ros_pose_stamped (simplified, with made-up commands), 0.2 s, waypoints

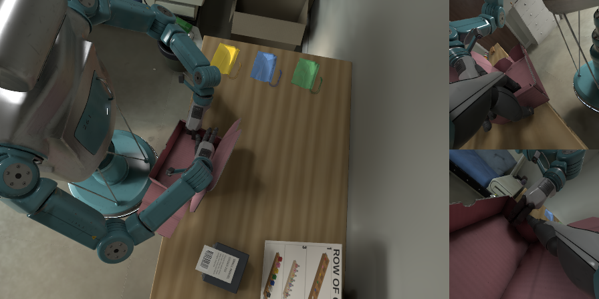R 468 -27 840, 1 2 -100, 15 99 2, 32, tips 54 105 75, 26 147 93, 4 156 99. L 415 80 829, -1 0 -100, 8 100 0, 11, tips 15 -35 124, 21 -60 126, 3 -62 126. Base. Camera 501 -336 1919, 3 31 -95, 99 15 8
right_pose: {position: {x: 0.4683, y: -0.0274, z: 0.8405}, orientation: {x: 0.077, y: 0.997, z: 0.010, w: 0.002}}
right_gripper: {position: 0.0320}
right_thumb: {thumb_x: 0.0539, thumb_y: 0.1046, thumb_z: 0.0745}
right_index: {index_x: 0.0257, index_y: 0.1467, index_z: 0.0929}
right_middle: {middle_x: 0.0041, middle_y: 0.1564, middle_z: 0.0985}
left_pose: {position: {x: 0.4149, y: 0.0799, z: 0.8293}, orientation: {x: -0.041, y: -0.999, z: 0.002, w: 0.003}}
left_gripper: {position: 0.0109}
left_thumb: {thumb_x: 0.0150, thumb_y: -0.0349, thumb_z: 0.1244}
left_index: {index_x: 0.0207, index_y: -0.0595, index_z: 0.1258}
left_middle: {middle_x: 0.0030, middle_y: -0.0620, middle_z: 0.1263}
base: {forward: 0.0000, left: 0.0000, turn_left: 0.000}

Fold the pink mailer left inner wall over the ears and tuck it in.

right_pose: {position: {x: 0.4656, y: -0.0430, z: 0.8655}, orientation: {x: 0.073, y: 0.997, z: -0.012, w: -0.003}}
right_gripper: {position: 0.0224}
right_thumb: {thumb_x: 0.0562, thumb_y: 0.1043, thumb_z: 0.0744}
right_index: {index_x: 0.0270, index_y: 0.1292, index_z: 0.1105}
right_middle: {middle_x: 0.0050, middle_y: 0.1522, middle_z: 0.1037}
left_pose: {position: {x: 0.4164, y: 0.0840, z: 0.8290}, orientation: {x: -0.041, y: -0.999, z: 0.000, w: -0.003}}
left_gripper: {position: 0.0000}
left_thumb: {thumb_x: 0.0150, thumb_y: -0.0399, thumb_z: 0.1244}
left_index: {index_x: 0.0211, index_y: -0.0583, index_z: 0.1256}
left_middle: {middle_x: 0.0041, middle_y: -0.0583, middle_z: 0.1248}
base: {forward: -0.0007, left: -0.0003, turn_left: -0.001}
